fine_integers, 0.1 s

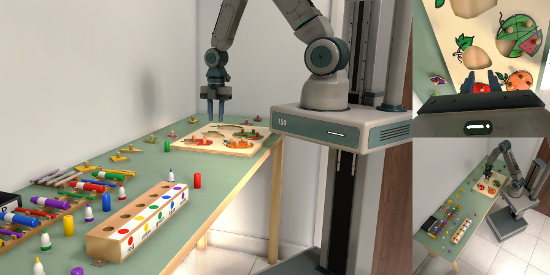R 197 -379 86, 0 0 -100, -48 87 0, 30. Base. Camera 1099 775 369, -58 -78 -24, -80 60 1
19652,-37886,8573,7859,-30412,36,3000,0,0,0

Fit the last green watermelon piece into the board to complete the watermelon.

19591,-37902,8578,7862,-30421,38,3000,2421,-81,-695
